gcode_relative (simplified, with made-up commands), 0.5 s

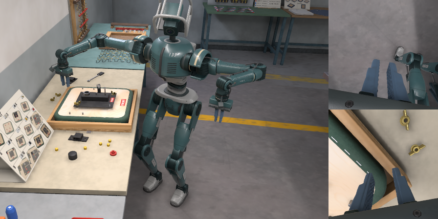R 361 -609 109, -1 0 -100, 8 -100 0, 31. L 295 453 187, -1 -1 -100, 11 -99 1, 14. Base. Camera 1635 917 1030, -75 -44 -50, -53 85 4

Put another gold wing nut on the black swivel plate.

T1 G91 G1 X64.8 Y-51.1 Z-51.0 A0.0 B-0.4 C1.3 S30.6
